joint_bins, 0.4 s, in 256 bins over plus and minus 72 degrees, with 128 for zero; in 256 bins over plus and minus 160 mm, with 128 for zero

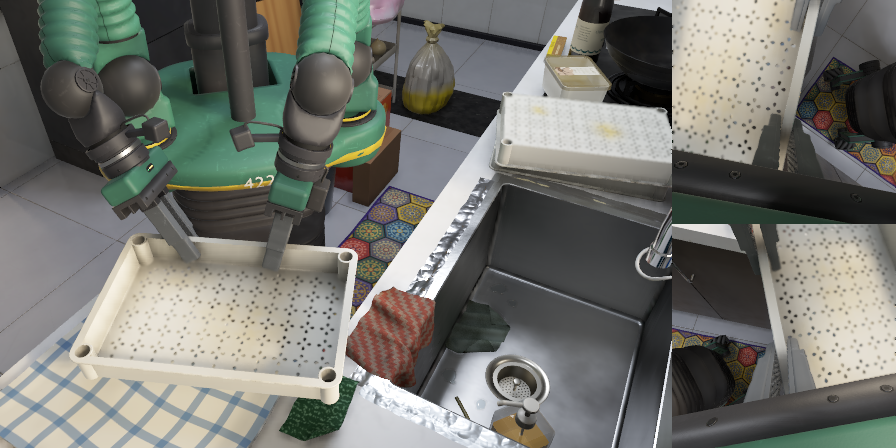R joints -20 -3 -27 134 42 39 71, 423 -129 325, 33 41 -85, 91 -37 18, 10. L joints -16 18 4 102 18 52 76, 468 -18 324, 6 -30 -95, -91 37 -17, 10. Torso joints 490. Base. Camera 1078 -89 901, -74 20 -65, 26 97 0

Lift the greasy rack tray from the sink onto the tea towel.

128 128 128 128 128 128 128 0 128 128 128 128 128 128 128 0 128 120 129 120
